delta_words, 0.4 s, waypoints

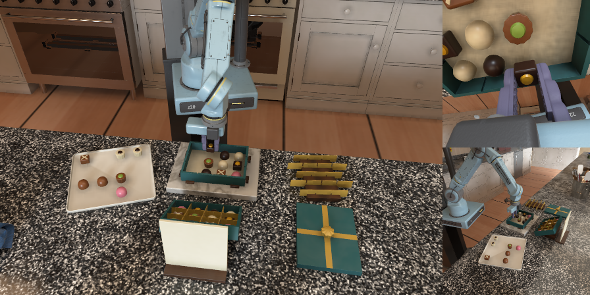R -17 699 823, -1 100 0, -99 -1 13, 23. Base. Camera 761, 0 65 76, 100 0 0

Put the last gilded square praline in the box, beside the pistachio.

R down 21 close 6 B500500500
